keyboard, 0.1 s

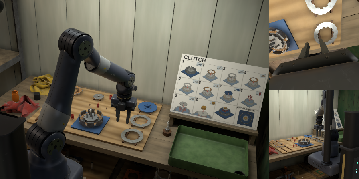R -1 841 1206, 0 100 1, 97 0 -25, 37. Base. Camera 938, 3 49 87, 100 -6 0

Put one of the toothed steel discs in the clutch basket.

> d12 f9 s5 q1
